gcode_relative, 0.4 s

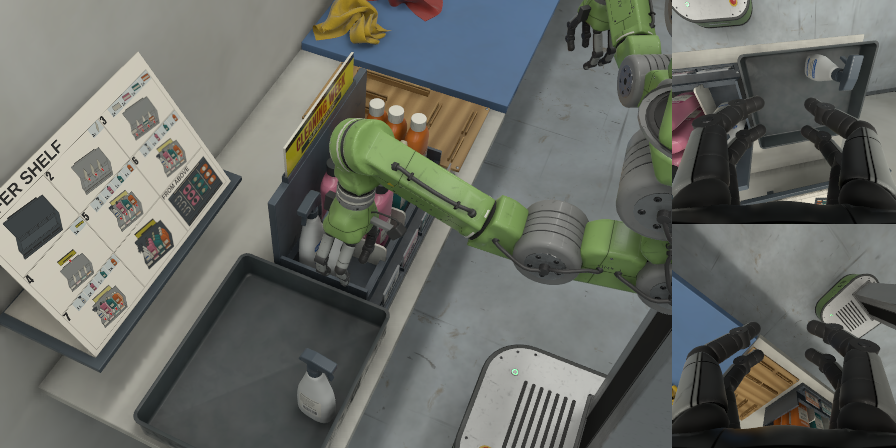R 250 -538 211, 0 0 -100, -70 71 0, 50, tips 18 -33 146, 18 33 147, -18 33 147, -18 -33 146. L 486 264 281, 3 16 -99, 12 98 16, 43, tips 18 30 147, 18 -30 147, -18 -29 147, -18 29 146. Base. Camera 200 914 1311, 26 -55 -79, -91 -42 0

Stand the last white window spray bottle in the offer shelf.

T1 G91 G1 X0.1 Y0.3 Z0.2 A0.0 B0.0 C0.0 S50.1
T2 G91 G1 X-12.5 Y96.1 Z-27.7 A3.0 B-0.3 C-0.6 S42.7
